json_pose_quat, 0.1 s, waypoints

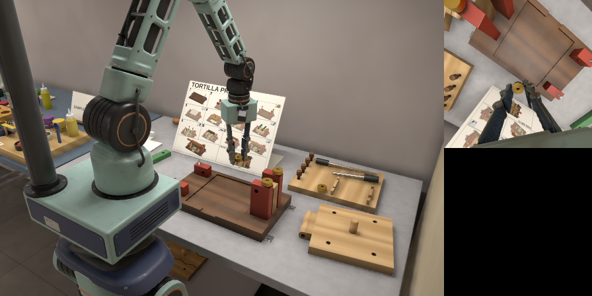R 433 -69 966, 1 0 -100, -79 62 -1, 27. Base. Camera -441 -556 1500, 75 47 -45, 53 -85 0
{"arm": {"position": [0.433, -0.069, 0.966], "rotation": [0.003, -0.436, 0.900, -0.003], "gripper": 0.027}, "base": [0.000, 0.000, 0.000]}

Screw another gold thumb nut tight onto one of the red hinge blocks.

{"arm": {"position": [0.407, 0.011, 0.972], "rotation": [0.002, -0.670, 0.743, 0.001], "gripper": 0.000}, "base": [0.000, 0.001, 0.000]}
